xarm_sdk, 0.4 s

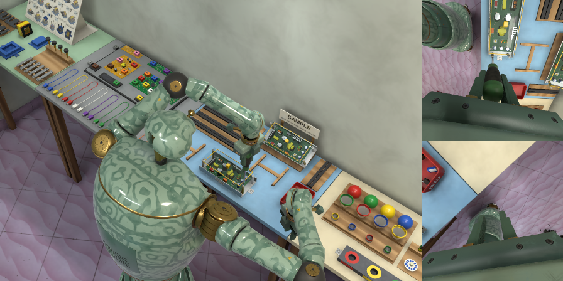R 332 -386 121, 1 0 -100, -47 -88 0, 28. L 434 -107 221, 0 0 -100, 98 -18 0, 29. Base. Camera -557 -688 1602, 53 40 -75, 63 -78 2
right.set_servo_cartesian([331.8, -385.6, 121.1, -179.9, -0.8, -28.3])
right.set_gripper_position(219)
left.set_servo_cartesian([433.7, -107.2, 221.2, 179.9, 0.3, 79.5])
left.set_gripper_position(223)
base.move(0.0, 0.0, 0.0)

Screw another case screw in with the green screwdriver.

right.set_servo_cartesian([331.9, -385.4, 121.2, -179.9, -0.8, -28.3])
left.set_servo_cartesian([434.2, -107.3, 218.3, 179.9, 0.2, 79.5])
left.set_gripper_position(147)
base.move(0.0, 0.2, 0.0)
